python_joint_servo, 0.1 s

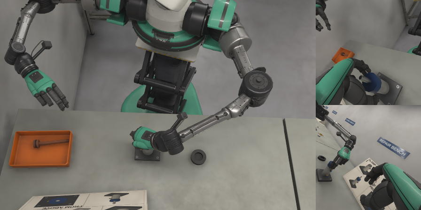R joints 83 79 -64 102 142 -49 -57, 526 -230 245, 29 50 -82, 38 72 57, 34, tips 15 22 124, 24 71 125, 6 71 126, -10 40 66, -22 39 59. L joints 103 37 -94 81 127 -72 -65, 519 73 107, -1 0 -100, 22 98 0, 59, tips 16 -10 124, 24 -85 126, 7 -83 126, -10 -41 59, -22 -41 54. Torso joints 230. Base. Camera 881 222 1163, -44 -13 -89, -31 95 1
right.servo_j([1.450, 1.377, -1.117, 1.774, 2.487, -0.847, -0.987])
right.gripper.move(0.034)
right.move_thumb(0.015, 0.022, 0.124)
right.move_index(0.024, 0.071, 0.125)
right.move_middle(0.006, 0.071, 0.126)
right.move_ring(-0.010, 0.040, 0.066)
right.move_little(-0.022, 0.039, 0.059)
left.servo_j([1.793, 0.654, -1.647, 1.415, 2.220, -1.250, -1.134])
left.gripper.move(0.059)
left.move_thumb(0.016, -0.010, 0.124)
left.move_index(0.024, -0.085, 0.126)
left.move_middle(0.007, -0.083, 0.126)
left.move_ring(-0.010, -0.041, 0.059)
left.move_little(-0.022, -0.041, 0.054)
torso.move(0.230)
base.move(0.000, 0.000, 0.000)

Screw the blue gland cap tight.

right.servo_j([1.450, 1.376, -1.117, 1.772, 2.486, -0.847, -0.988])
right.gripper.move(0.035)
right.move_thumb(0.015, 0.021, 0.124)
right.move_middle(0.006, 0.072, 0.126)
right.move_little(-0.021, 0.040, 0.058)
left.servo_j([1.874, 0.798, -1.739, 1.674, 2.027, -0.938, -0.576])
left.gripper.move(0.056)
left.move_thumb(0.015, -0.011, 0.124)
left.move_index(0.024, -0.082, 0.126)
left.move_middle(0.007, -0.082, 0.126)
left.move_ring(-0.010, -0.040, 0.064)
left.move_little(-0.021, -0.039, 0.057)
